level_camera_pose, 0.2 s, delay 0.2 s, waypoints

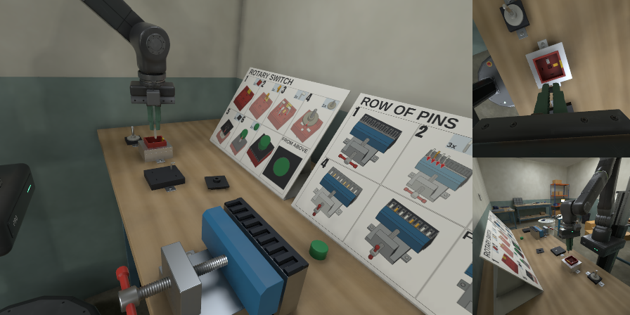R -216 243 702, -4 99 13, 95 0 30, 5. Camera 351, 3 42 91, 100 -8 0
R446561426496599513595500530005

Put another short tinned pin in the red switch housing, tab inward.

R445567430493599512586500551000
